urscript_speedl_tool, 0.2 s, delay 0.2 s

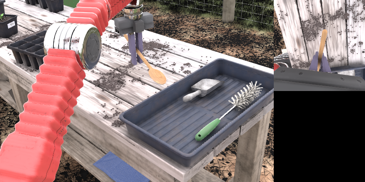R -35 519 1097, 0 100 0, 90 0 44, 11. Camera 1543, -3 51 86, 100 7 0

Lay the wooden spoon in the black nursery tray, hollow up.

speedl(in_tool([-0.120, 0.087, 0.002, -0.01, 0.01, 0.70]), a=5)
rq_move(252)
